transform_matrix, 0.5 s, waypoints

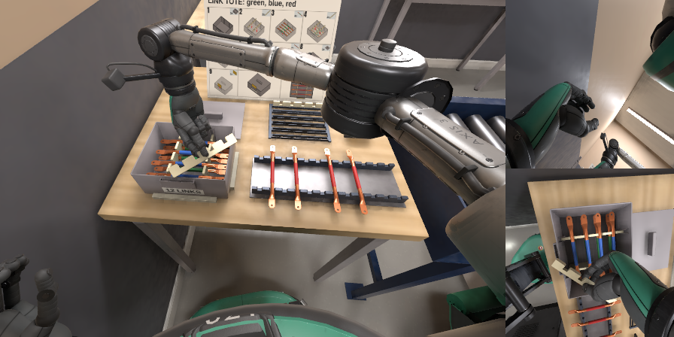R 447 40 109, -65 -39 -65, 56 35 -76, 2, tips 15 38 124, 24 54 125, 6 54 125, -10 43 56, -21 40 52. L 205 245 193, 65 -45 61, -16 -87 -46, 21, tips 15 -29 124, 21 -64 126, 4 -65 125, -12 -65 122, -28 -67 110. Base. Head -10 49. Camera 114 -13 481, 58 -11 -81, -17 -99 1
right matrix: -0.522 0.555 -0.648 0.447 0.853 0.346 -0.390 0.040 0.007 -0.756 -0.654 0.109; gripper: 0.002; thumb: 0.015 0.038 0.124; index: 0.024 0.054 0.125; middle: 0.006 0.054 0.125; ring: -0.010 0.043 0.056; little: -0.021 0.040 0.052
left matrix: -0.743 -0.164 0.649 0.205 -0.199 -0.871 -0.448 0.245 0.639 -0.463 0.614 0.193; gripper: 0.021; thumb: 0.015 -0.029 0.124; index: 0.021 -0.064 0.126; middle: 0.004 -0.065 0.125; ring: -0.012 -0.065 0.122; little: -0.028 -0.067 0.110
base: 0.000 0.000 0.000
head: -0.168 0.850

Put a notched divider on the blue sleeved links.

right matrix: -0.656 0.581 -0.481 0.453 0.751 0.561 -0.348 0.040 0.067 -0.589 -0.805 0.131; gripper: 0.000; thumb: 0.017 0.051 0.120; index: 0.022 0.049 0.123; middle: 0.005 0.049 0.122; little: -0.021 0.041 0.052
left matrix: -0.743 -0.164 0.649 0.205 -0.200 -0.871 -0.449 0.245 0.639 -0.463 0.614 0.193
